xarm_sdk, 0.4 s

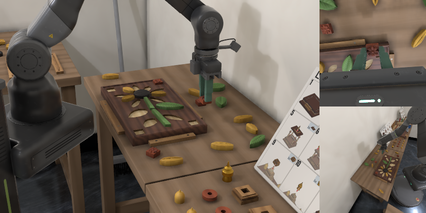R 346 -408 101, 3 -1 -100, -66 -75 -1, 27. Camera -822 -928 679, 78 45 -44, 50 -86 0
arm.set_servo_cartesian([345.9, -408.4, 101.4, -179.5, -1.8, -41.5])
arm.set_gripper_position(210)

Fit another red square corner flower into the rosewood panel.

arm.set_servo_cartesian([300.7, -394.6, 68.2, -180.1, -1.4, -39.9])
arm.set_gripper_position(164)
